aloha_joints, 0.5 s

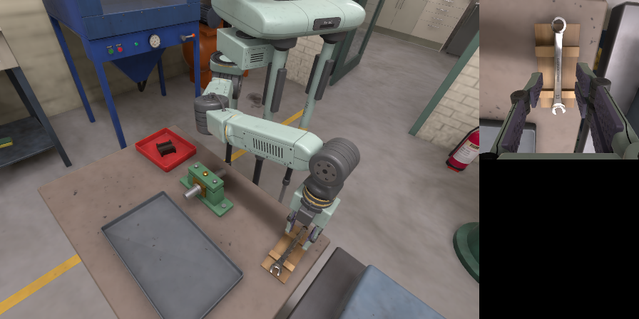R joints -49 103 -82 57 -83 104 -93, 357 628 80, 0 -1 -100, -36 93 -1, 42. Torso joints 613. Base. Camera 687 808 620, -42 -60 -69, -86 50 8
[-0.851, 1.792, -1.423, 0.999, -1.457, 1.818, -1.627, 0.35, 0.613, 0.000, 0.000, 0.000]

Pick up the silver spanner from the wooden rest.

[-0.823, 1.748, -1.444, 1.029, -1.482, 1.766, -1.635, 0.28, 0.613, 0.000, 0.000, 0.000]
